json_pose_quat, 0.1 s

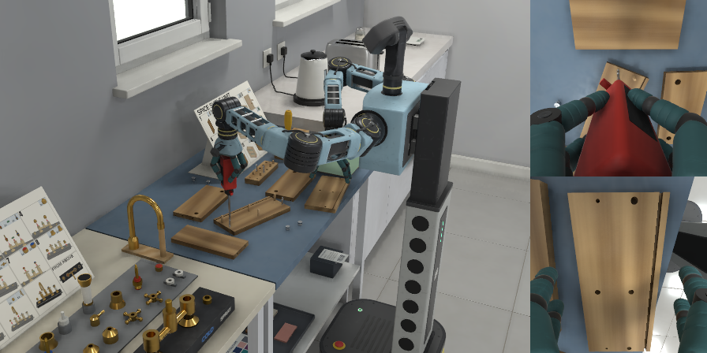R 253 -10 887, 0 0 -100, -99 -14 0, 112, tips 19 -66 131, 19 66 131, -19 66 131, -19 -66 131. L 438 403 1022, 1 -2 -100, 100 -1 1, 15, tips 21 16 129, 19 -16 129, -19 -16 129, -19 19 130. Base. Camera -466 1940 1869, 41 -81 -43, -89 -45 0
{"right": {"position": [0.253, -0.010, 0.887], "rotation": [0.000, 0.756, -0.655, -0.001], "gripper": 0.112, "thumb": [0.019, -0.066, 0.131], "index": [0.019, 0.066, 0.131], "middle": [-0.019, 0.066, 0.131], "ring": [-0.019, -0.066, 0.131]}, "left": {"position": [0.438, 0.403, 1.022], "rotation": [0.013, 0.710, 0.704, -0.003], "gripper": 0.015, "thumb": [0.021, 0.016, 0.129], "index": [0.019, -0.016, 0.129], "middle": [-0.019, -0.016, 0.129], "ring": [-0.019, 0.019, 0.130]}, "base": [0.000, 0.000, 0.000]}

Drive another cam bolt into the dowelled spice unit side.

{"right": {"middle": [-0.019, 0.065, 0.131]}, "left": {"position": [0.438, 0.404, 1.020], "rotation": [0.013, 0.710, 0.704, -0.001], "gripper": 0.000, "thumb": [0.019, -0.008, 0.116], "index": [0.019, 0.021, 0.105], "middle": [-0.019, 0.021, 0.104], "ring": [-0.018, -0.021, 0.104]}}
